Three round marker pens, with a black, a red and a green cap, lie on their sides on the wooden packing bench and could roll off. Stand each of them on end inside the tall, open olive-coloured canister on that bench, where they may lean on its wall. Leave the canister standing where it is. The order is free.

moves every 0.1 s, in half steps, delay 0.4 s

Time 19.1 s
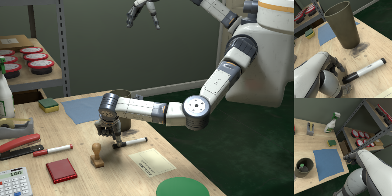C523 R497553573500600500405500532096t515488623i521606624m504606625r487607622l472604602e554525621 L474644510519598510544500410019t515477624i516430625m506457574r490459566l479461559e537597470

Lt500496500i500504500
Lt500496500i500504500
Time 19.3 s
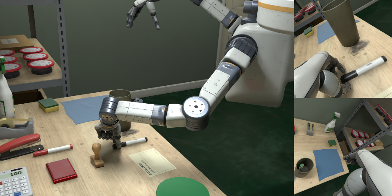C523 R497553573500600500405500532096t515488623i521606624m504606625r487607622l472604602e554525621 L474647510519598510545500410014t515473624i516432625m506457574r490459566l479461559e537598471

Lt500496500i500504500
Lt501500500i500501500
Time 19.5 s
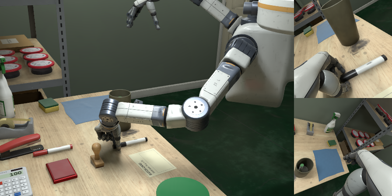C523 R497553573500600500405500532096t515488623i521606624m504606625r487607622l472604602e554525621 L474647510519598509545500410011t515471624i515434625m506457574r490459566l479461559e537598471

Lt501495498i501505498m500500499r500500499
Lt501490497i502511497m500500497r500500497l500500498
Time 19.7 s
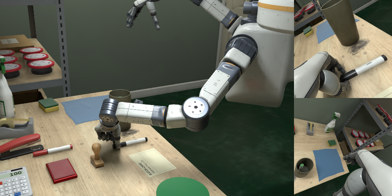C523 R497553573500600500405500532096t515488623i521606624m504606625r487607622l472604602e554525621 L474647510519598509545500410008t515469624i515436625m506457574r490459566l479461559e537598471

L500496500500500502500t501486496i502513496l501500497
L500478500m500500497r500500497
L500456500501504506500t501486496i502513496m500500497r500500497l501499497
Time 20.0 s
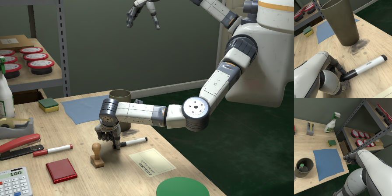C523 R497553573500600500405500532096t515488623i521606624m504606625r487607622l472604602e554525621 L474647510519598509545500410008t515469625i515436626m506457574r490459566l479461559e537598471

L502440502502510518500m500500497
L506432503502514529500m500500497r500500497l500500498
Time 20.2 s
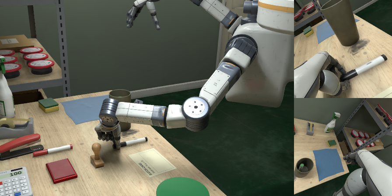C523 R497553573500600500405500532096t515488623i521606624m504606625r487607622l472604602e554525621 L474647510519598509545500410006t515468624i516437625m506456572r490459564l479461558e538598471

L505430505504516533500m500500497r500500497l500500498
L505432507504518533500e520472468
